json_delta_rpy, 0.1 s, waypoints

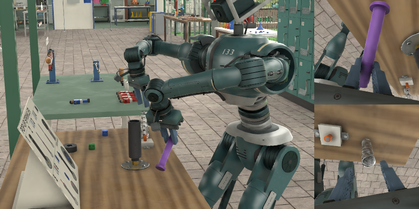R 273 -316 153, -20 0 -98, 0 -100 0, 52. L 406 129 122, -40 -24 -88, 50 -86 1, 21. Base. Camera 1274 1575 608, -48 -85 -21, -87 49 -1

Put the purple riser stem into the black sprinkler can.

{"right": {"position": {"x": 0.0, "y": 0.1, "z": 0.0}, "rotation": {"roll": 0.0, "pitch": -0.6, "yaw": 0.0}}, "left": {"position": {"x": 4.0, "y": 1.6, "z": 6.0}, "rotation": {"roll": -3.7, "pitch": 6.7, "yaw": 4.3}, "grip": 0.14}, "base": {"forward": -0.1, "left": 0.0, "turn_left": 0.0}}
